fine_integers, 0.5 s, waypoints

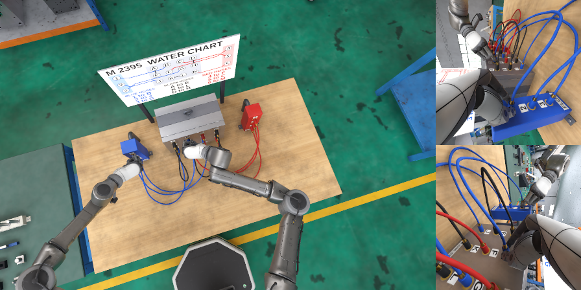R 787 -132 180, 74 1 -67, -1 100 0, 0, tips 17 41 133, 17 65 136, 7 48 67, -11 47 60. L 789 135 181, 75 -1 -67, 1 100 0, 1, tips 17 -39 133, 17 -64 136, 7 -49 68, -11 -47 60. Base. Camera 459 -161 1350, 23 -8 -97, -30 -95 1
78690,-13243,18009,-62,23020,50,0,1705,4080,13290,1696,6542,13558,735,4845,6729,-1136,4715,6001,78887,13515,18132,88,22986,-76,99,1675,-3895,13296,1718,-6362,13576,737,-4866,6782,-1092,-4717,5960,0,0,0

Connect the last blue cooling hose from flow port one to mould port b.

80468,-13592,18009,60,22891,-82,3,2202,7858,11289,2706,1941,10758,721,4836,6734,-1112,4722,5982,80653,13798,18132,38,22899,-23,0,2179,-7817,11191,2717,-2022,10968,727,-4859,6781,-1107,-4724,5966,6,-21,-3
